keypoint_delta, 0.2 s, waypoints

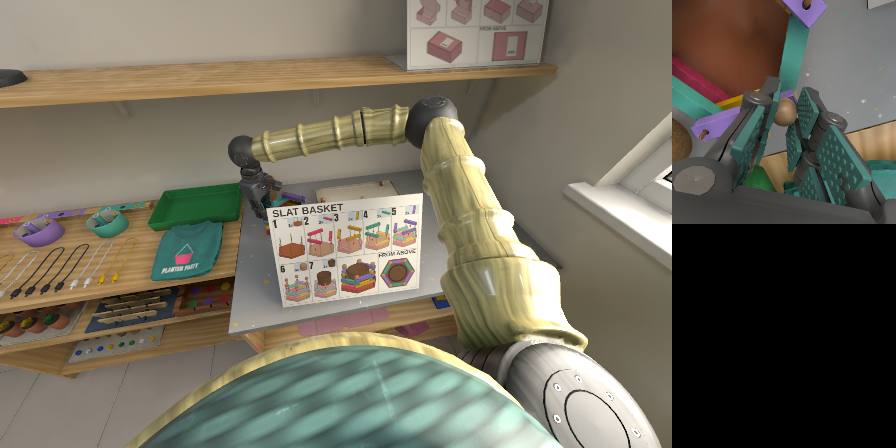R -251 548 567, 0 100 0, -43 0 -90, 17. Base. Head -20 47. Camera 657, 0 73 68, 100 0 0

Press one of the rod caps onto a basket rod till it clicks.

R500498500505500510496500489
